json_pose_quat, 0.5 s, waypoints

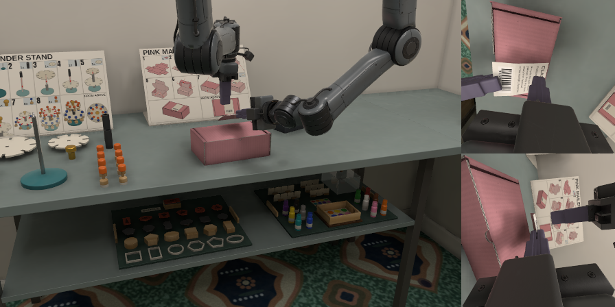R 348 -22 140, 94 23 -26, 27 -1 96, 0. L 429 -3 164, 0 0 -100, 100 -4 0, 0. Base. Camera -782 527 522, 84 -38 -38, -41 -91 1
{"right": {"position": [0.348, -0.022, 0.140], "rotation": [0.357, 0.514, 0.606, 0.492], "gripper": 0.000}, "left": {"position": [0.429, -0.003, 0.164], "rotation": [0.000, 0.720, 0.694, 0.001], "gripper": 0.000}, "base": [0.000, 0.000, 0.000]}

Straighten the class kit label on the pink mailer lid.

{"right": {"position": [0.337, -0.025, 0.101], "rotation": [0.355, 0.511, 0.608, 0.493]}, "left": {"position": [0.427, -0.027, 0.096], "rotation": [0.000, 0.722, 0.691, 0.000]}}
